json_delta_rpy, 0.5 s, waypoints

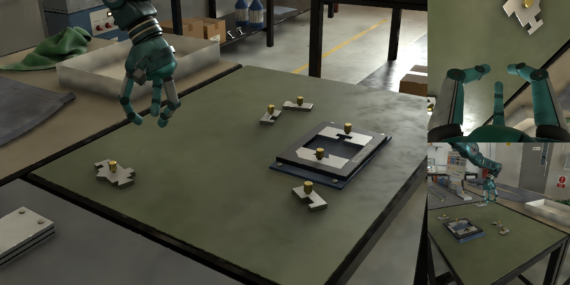R 573 83 935, 13 0 -99, 99 -6 13, 36, tips 0 -27 153, 23 13 153, -23 13 153. Base. Camera -67 785 1336, 52 -73 -44, -83 -55 -5

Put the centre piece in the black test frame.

{"arm": {"position": {"x": 2.8, "y": 49.9, "z": 0.0}, "rotation": {"roll": 1.8, "pitch": 4.3, "yaw": -50.1}, "thumb": {"thumb_x": 0.0, "thumb_y": 0.3, "thumb_z": 0.5}, "index": {"index_x": 0.0, "index_y": -0.5, "index_z": 0.3}, "middle": {"middle_x": 0.1, "middle_y": 0.4, "middle_z": 0.0}}}
